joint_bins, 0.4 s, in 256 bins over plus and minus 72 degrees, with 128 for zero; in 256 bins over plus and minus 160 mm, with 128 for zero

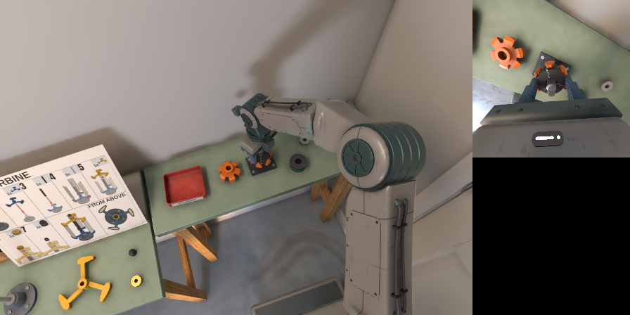R joints 24 49 37 91 -35 52 -5, 626 2 77, 1 0 -100, 50 -87 0, 55. Torso joints 560. Base. Camera 198 123 907, 47 -5 -88, -30 -95 -11

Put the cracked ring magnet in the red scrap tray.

129 125 130 128 130 131 127 104 128 128 128 128
